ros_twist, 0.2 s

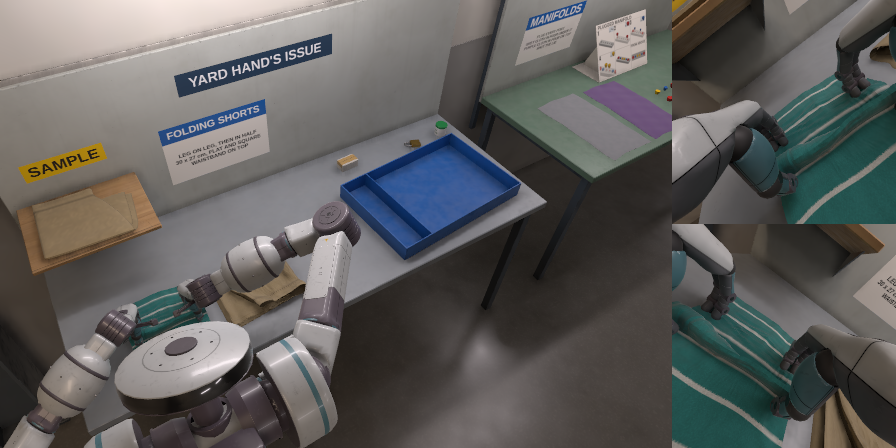R 668 -110 841, 0 1 -100, 100 7 0, 51, tips 21 21 153, 30 92 155, 6 92 154. L 678 82 840, 1 -2 -100, -99 13 -1, 51, tips 21 -21 153, 30 -93 155, 6 -92 154. Base. Camera -400 28 2328, 57 -38 -73, -53 -85 2

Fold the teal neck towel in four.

right_twist: {linear: {x: 0.002, y: -0.003, z: 0.002}, angular: {x: 0.00, y: 0.00, z: 0.00}}
right_gripper: {position: 0.040}
right_thumb: {thumb_x: 0.003, thumb_y: 0.060, thumb_z: -0.006}
right_index: {index_x: -0.001, index_y: -0.039, index_z: -0.004}
right_middle: {middle_x: 0.001, middle_y: -0.020, middle_z: -0.004}
left_twist: {linear: {x: 0.000, y: 0.000, z: 0.000}, angular: {x: 0.00, y: 0.00, z: 0.00}}
left_gripper: {position: 0.026}
left_thumb: {thumb_x: 0.006, thumb_y: -0.087, thumb_z: -0.018}
left_index: {index_x: 0.000, index_y: 0.052, index_z: -0.012}
left_middle: {middle_x: 0.000, middle_y: 0.031, middle_z: -0.010}
cmd_vel: {linear: {x: 0.000, y: 0.000}, angular: {z: 0.00}}
